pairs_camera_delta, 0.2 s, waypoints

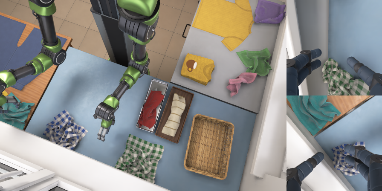R -712 66 990, -4 31 95, 75 -62 24, 39, tips 0 -29 146, 12 27 147, -12 27 147. L -231 235 1101, -26 83 49, 28 -42 86, 49, tips 0 33 146, 12 -32 147, -12 -32 147. Base. Camera 1268, 1 -23 -97

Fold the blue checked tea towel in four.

R: position x=+0 y=+0 z=+0 rotation rx=+0.4 ry=+0.2 rz=-0.4 grip=-1 index index_x=+0 index_y=-1 index_z=+0 middle middle_x=+0 middle_y=-1 middle_z=+0 | L: position x=-40 y=-17 z=+14 rotation rx=+6.6 ry=-7.8 rz=-4.8 grip=-6 thumb thumb_x=+0 thumb_y=-5 thumb_z=-1 index index_x=+0 index_y=+4 index_z=-1 middle middle_x=+0 middle_y=+3 middle_z=+0 | base forward=+0 left=+0 turn_left=+0.0
